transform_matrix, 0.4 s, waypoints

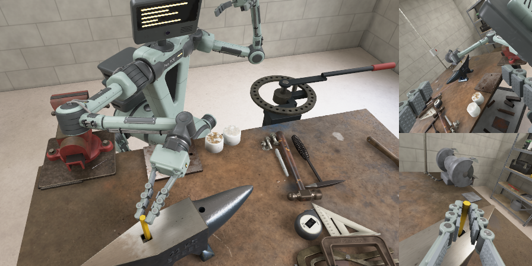R 529 -666 224, 19 -95 -24, -98 -20 -1, 13. L 324 112 375, 6 -100 -7, -94 -4 -34, 116. Camera 802 -882 782, -38 61 -69, 85 53 0
right matrix: 0.042 -0.980 0.192 0.529 -0.241 -0.197 -0.951 -0.666 0.970 -0.007 -0.244 0.224; gripper: 0.013
left matrix: -0.340 -0.938 0.063 0.324 -0.086 -0.036 -0.996 0.112 0.937 -0.344 -0.068 0.375; gripper: 0.116

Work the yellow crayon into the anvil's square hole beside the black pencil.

right matrix: 0.045 -0.981 0.191 0.529 -0.250 -0.196 -0.948 -0.667 0.967 -0.005 -0.254 0.222; gripper: 0.000
left matrix: -0.339 -0.939 0.063 0.325 -0.086 -0.036 -0.996 0.112 0.937 -0.343 -0.069 0.375
